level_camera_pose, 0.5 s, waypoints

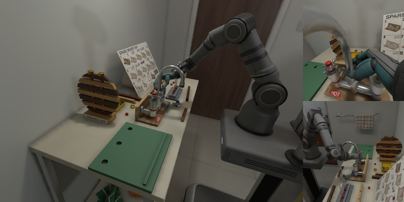R 62 352 763, -31 62 -72, -92 0 40, 15, tips 14 25 104, 20 52 107, 6 53 105. Base. Camera 493, 3 49 87, 100 -6 0
R515588441469562428408500540015t500500500i500500500m500500500 B500500500

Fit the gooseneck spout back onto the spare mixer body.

R515588441469562428408500540042t499488500i500515499m500514500
